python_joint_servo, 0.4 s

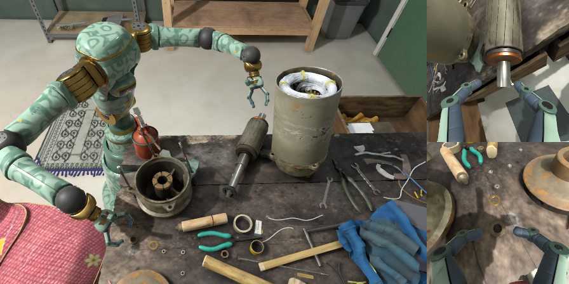R joints 124 94 -121 92 -80 40 -106, 435 -458 934, 73 11 -67, 14 -99 0, 33, tips 0 -22 84, 0 22 85. L joints 89 40 -70 74 -89 59 -160, 581 128 989, 50 -50 -71, -82 0 -57, 40, tips 0 26 96, 0 -25 97. Torso joints 314. Camera 736 -623 1668, -25 59 -77, 90 44 4
right.servo_j([2.161, 1.642, -2.114, 1.597, -1.398, 0.689, -1.847])
right.gripper.move(0.033)
right.move_thumb(0.000, -0.022, 0.084)
right.move_index(0.000, 0.022, 0.085)
left.servo_j([1.557, 0.698, -1.224, 1.291, -1.547, 1.034, -2.785])
left.gripper.move(0.040)
left.move_thumb(0.000, 0.026, 0.096)
left.move_index(0.000, -0.025, 0.097)
torso.move(0.314)

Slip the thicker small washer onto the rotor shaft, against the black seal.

right.servo_j([2.089, 1.577, -2.173, 1.549, -1.332, 0.559, -1.883])
right.gripper.move(0.034)
right.move_thumb(0.000, -0.023, 0.084)
left.servo_j([1.557, 0.699, -1.224, 1.292, -1.547, 1.034, -2.785])
left.move_index(0.000, -0.026, 0.097)
